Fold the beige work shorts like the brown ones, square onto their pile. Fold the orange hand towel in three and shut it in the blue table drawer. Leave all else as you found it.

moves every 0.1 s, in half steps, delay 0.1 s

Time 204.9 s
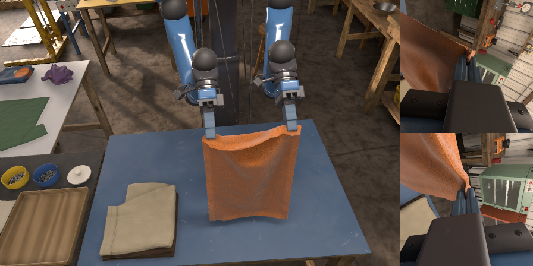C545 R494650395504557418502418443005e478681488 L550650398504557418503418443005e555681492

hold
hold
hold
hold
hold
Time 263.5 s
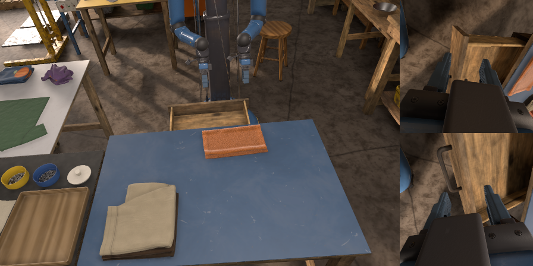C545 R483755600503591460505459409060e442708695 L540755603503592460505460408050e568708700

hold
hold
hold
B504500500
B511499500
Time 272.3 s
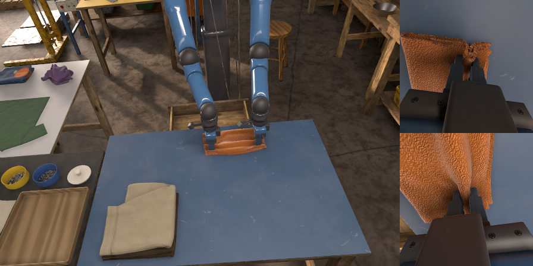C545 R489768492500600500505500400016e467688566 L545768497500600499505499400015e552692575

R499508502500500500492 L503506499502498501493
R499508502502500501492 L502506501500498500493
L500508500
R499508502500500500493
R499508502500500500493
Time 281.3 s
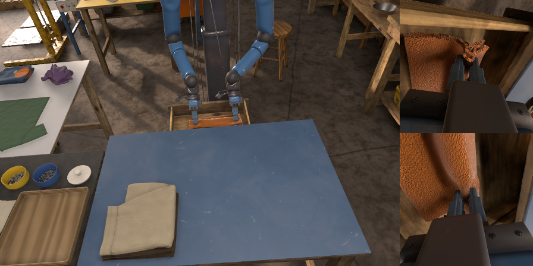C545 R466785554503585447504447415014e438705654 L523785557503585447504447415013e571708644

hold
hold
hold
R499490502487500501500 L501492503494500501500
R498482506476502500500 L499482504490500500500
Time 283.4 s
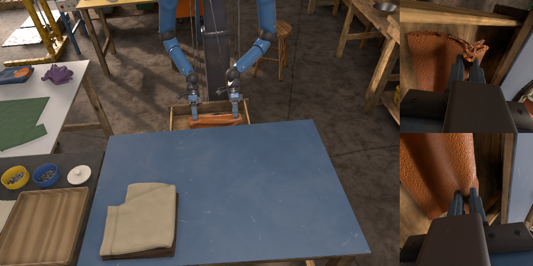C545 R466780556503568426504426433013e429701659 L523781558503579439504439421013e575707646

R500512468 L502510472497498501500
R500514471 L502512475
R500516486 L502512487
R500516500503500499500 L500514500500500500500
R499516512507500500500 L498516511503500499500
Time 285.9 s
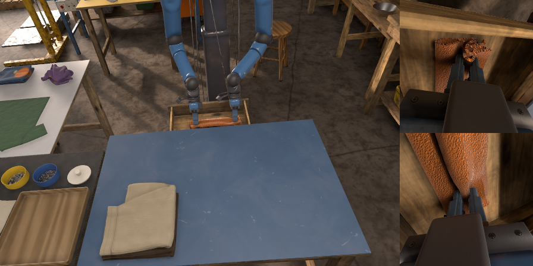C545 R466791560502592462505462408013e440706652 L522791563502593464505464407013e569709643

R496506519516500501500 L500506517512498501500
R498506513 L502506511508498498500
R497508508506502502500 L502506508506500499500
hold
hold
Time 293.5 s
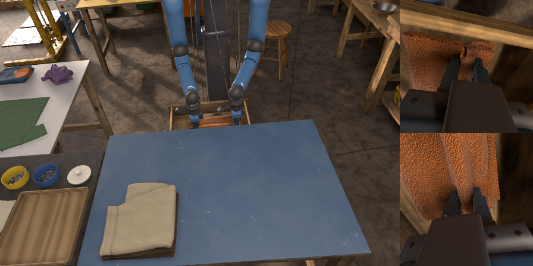C545 R467794551500600500506500400026e450711625 L523794554500600500505500400026e555710623

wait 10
R500504500
hold
hold
hold
hold
L500504500
hold
hold
R500502500
hold
hold
R500504500
hold
hold
hold
hold
hold
hold
R500502500500500500507 L502504501500500500507
hold
R500504500
hold
L500502500
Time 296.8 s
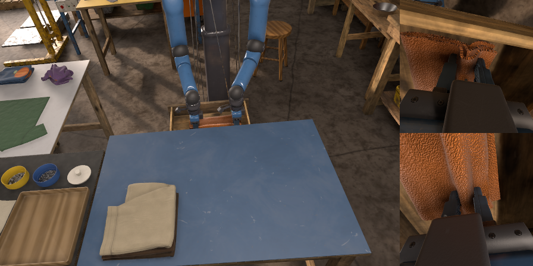C545 R467794551500600500506500400033e450711625 L523794554500600500505500400033e555710623

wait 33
R500504500
hold
hold
hold
hold
hold
hold
hold
hold
hold
hold
hold
R500502500500500500508 L500502500501500498507
hold
R499504502
hold
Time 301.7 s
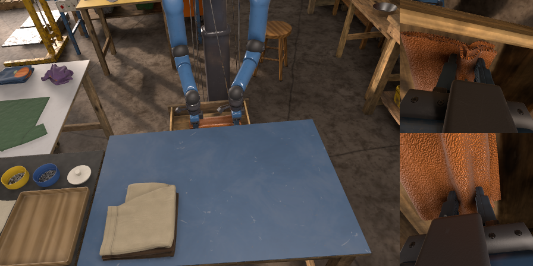C545 R467794551500600500506500400033e450711625 L523794554501600500505500400033e555710623

hold
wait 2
L500504500
R500504500
hold
hold
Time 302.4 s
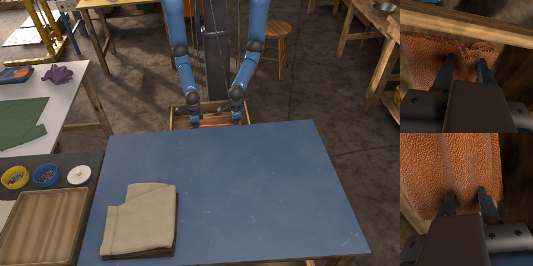C545 R467794551500600500506500400040e450711625 L523794554501600500505500400040e555710623

hold
hold
hold
R500502500 L500504500
hold
hold
hold
hold
hold
R500504500
hold
hold
hold
L500504500
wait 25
R500502500501502498507 L500502500500500500507
hold
R498504499500500500500 L500504500
hold
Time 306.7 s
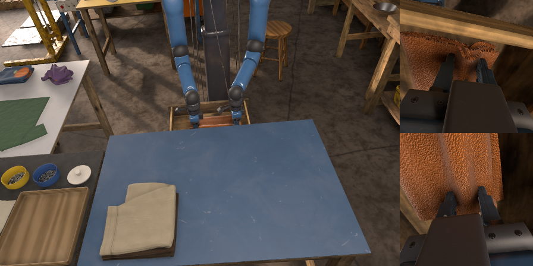C545 R467794551500600500505500400040e450711625 L523794554501600500505500400040e555710623

R500502500
R500500500
R500500500500500500507 L501502498500500500507
hold
R500502500500500500507 L500504500500500500508
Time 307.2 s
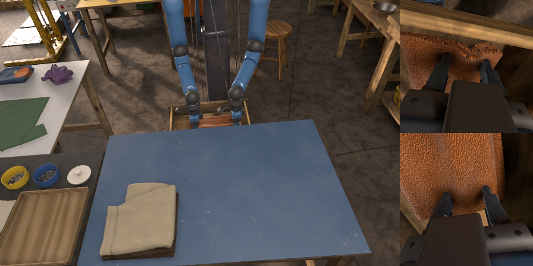C545 R467794551500600500505500400054e450711625 L523794554500600500505500400053e555710623

hold
R500504500500500500506 L500502500500500500505
hold
hold
L500504500
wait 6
R500494500 L502492501
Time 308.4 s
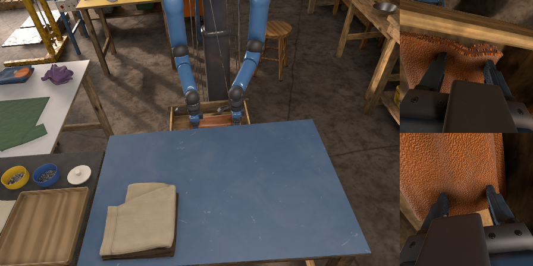C545 R467794551500600500505500400066e450711625 L523794554500600500505500400065e555710623

R500482500 L501480503
R500468500497500501500 L501466503
R501454503 L499454504497500501500
R501446506497500501500 L498444506
R500440507496500499497 L500440507497500501497
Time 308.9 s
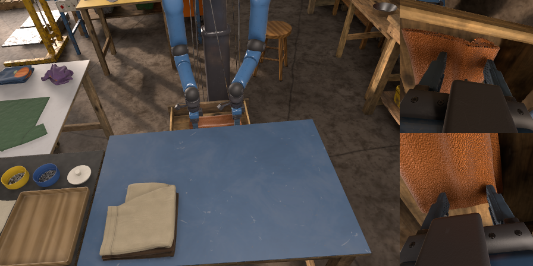C545 R467786551500600499505499400066e449711629 L523786555500600499505499400066e556711627

R498440513496500499500 L499442512496500499500
R498442518496500499500 L498444518496500499500
R498444525494500498496 L499444526494500498500
R500450529493500500500 L500448529494500498497
R501470520 L499468519
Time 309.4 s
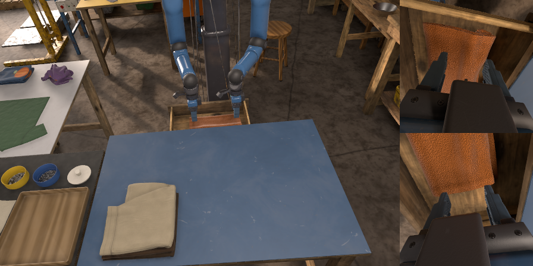C545 R466771555501600494505494400060e447710636 L523771559501600495505495400063e560711633

R501490506
hold
hold
hold
L499500502499500502500
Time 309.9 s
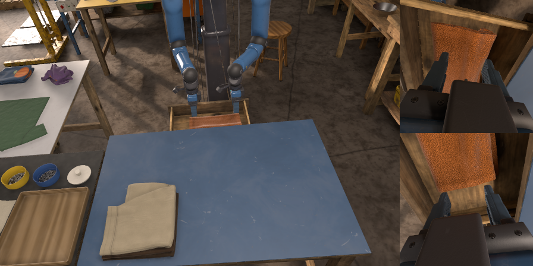C545 R466767558500600493505493400060e446709639 L523767561501600494505493400060e561711635

hold
hold
hold
R498500499
hold
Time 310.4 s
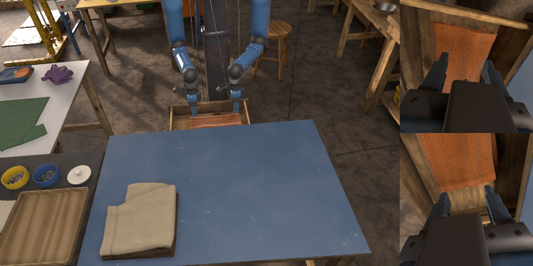C545 R466767558500600493505493400060e446709639 L523767561500600493505493400060e561710635

L501500498
L499500497
hold
hold
hold
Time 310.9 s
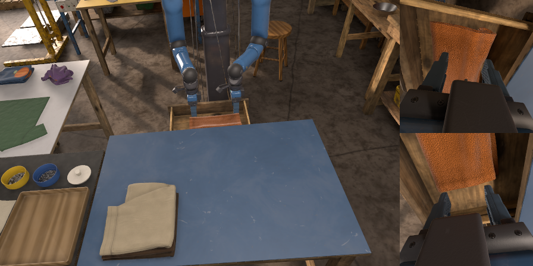C545 R466767558500600493505493400060e446709639 L523767561500600493505493400060e561710635

L520492499501514498500
L540484498502530497500
L546482497502536497500
L544486496501536498500
L542490495501536498500
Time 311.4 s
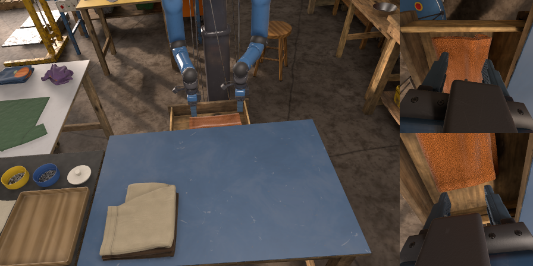C545 R466767558500600493505493400060e446709639 L530764560500600494483494402060e561710637

L542492495502536497500
L541496494502536497500
L542500492502536497500
L543500490502536497500
L543500490501536498500
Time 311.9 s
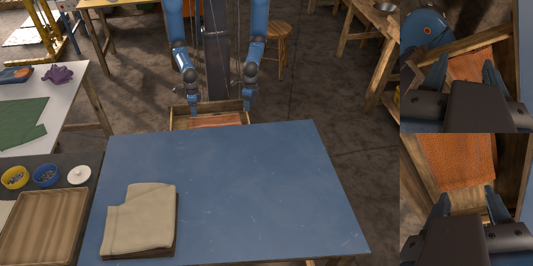C545 R466767558500600493505493400060e446709639 L542763558500600496451497413060e560710638

L540500491501536498500
L537498489502536497500
L533498491502536497500
L529500493501536498500
L524502492503536499500
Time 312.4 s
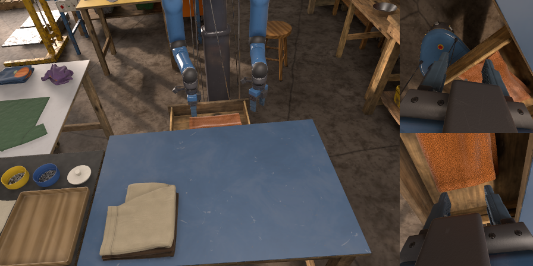C545 R466767558500600493505493400060e446709639 L552763556500600498424499435060e558710637

L522502493503536499500
L519504494501536498500
L516506494501536498500
L515508496501536498500
L514510497501536498500
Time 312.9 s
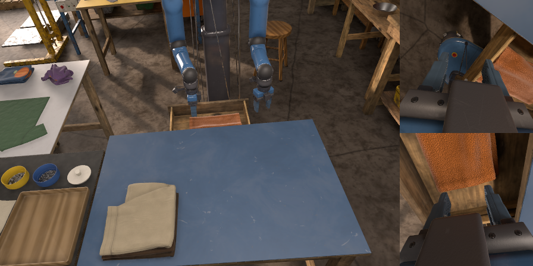C545 R466767558500600493505493400060e446709639 L558765553500600499405500468060e558711634

L509512497500536500500
L508512496500534500500
L504506498501522498500
hold
L500500500500500500500
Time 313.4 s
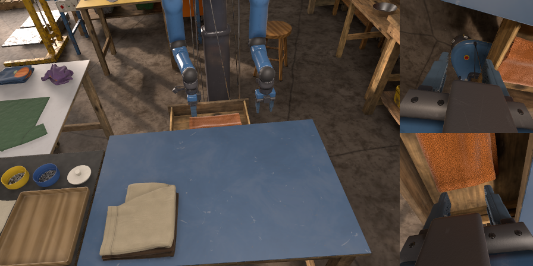C545 R466767558500600493505493400060e446709639 L560767553501600500400500492060e558711633

hold
R498500506500500500490
R491498530498500499500
R483496556494500498480
R480498569491500499500 L499498502
R479498570493500500489
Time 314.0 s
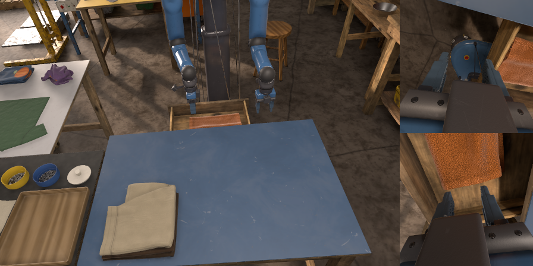C545 R464767564501600491505491401041e444707647 L560767553500600500400500491060e558711633

R481498567493500500500
R482500563493500500490
R482504563493500500500
R481508564493500500490
R481514564493500500500
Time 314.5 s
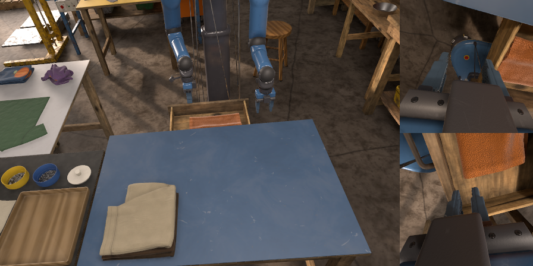C545 R459767583501599484505484401020e438698669 L560767553500600500400500491060e558711633

R482518563493500500491
R485520550491500499500
R490524537491500499500
R495534525491500499500
R498542513491500499500
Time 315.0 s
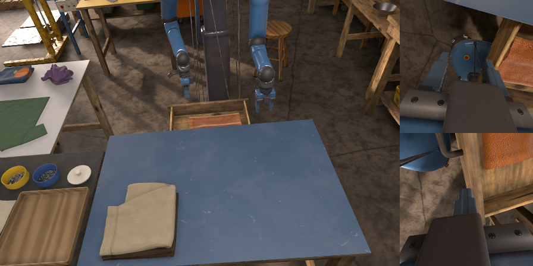C545 R455772597501597476505476403000e432686683 L560767553500600500400500491060e558711633

R500544507490500500500
R501542503488500499500
R499536497489500498500
R501526491493500500500
R504516483493500500500
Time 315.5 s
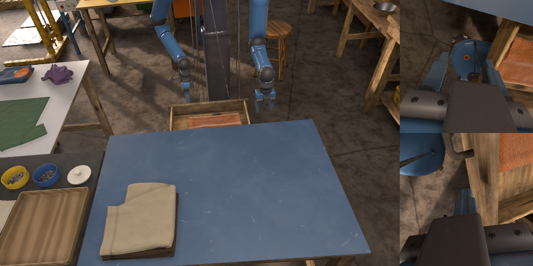C545 R454784599503594466505466406000e416687675 L560767553500600500400500491060e558711633

R502510479493500500500
R500506486
hold
hold
hold
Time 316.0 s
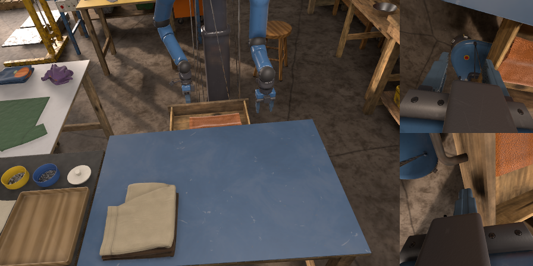C545 R455787596502593463505463407000e421688676 L560767553500600500400500491060e558711633

hold
hold
R500498500
hold
hold
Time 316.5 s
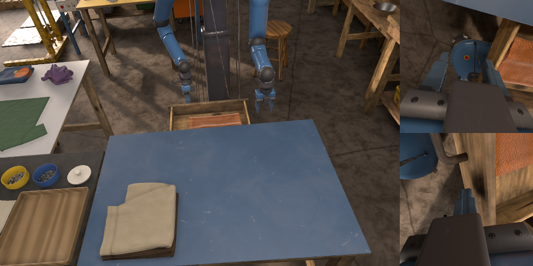C545 R455786596502593463505463407000e422688677 L560767553500600500400500491060e558711633

hold
R500500493497500501500
R500500486
R501500481496500499500
R501500477494500501500
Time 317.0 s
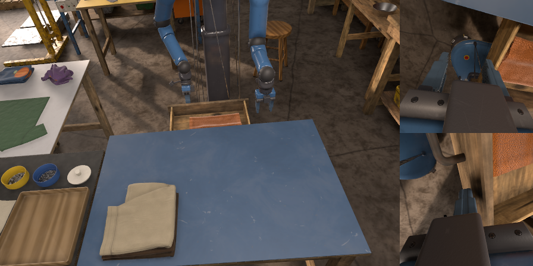C545 R455786594502592462505462408000e424689677 L560767553500600500400500491060e558711633

R501500470492500502500
R502500458488500499500
R503500449487500498500
R504498445488500499500
R503498442488500499500
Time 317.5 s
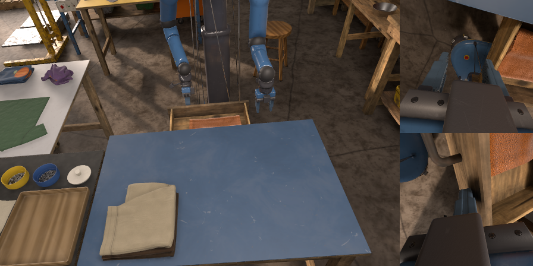C545 R455787588502589455505455411000e432691677 L560767553500600500400500491060e558711633

R503498439487500498500
R504498437487500498500
R504498437488500499500
R504498437486500500500
R504498437486500500500
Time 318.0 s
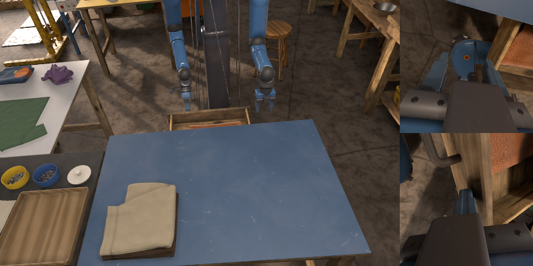C545 R455787574503585448504448415000e441696672 L560767553500600500400500491060e558711633

R504496437488500499500
R504496437488500499500
R505496436487500498500
R505496436487500498500
R506496434488500499500
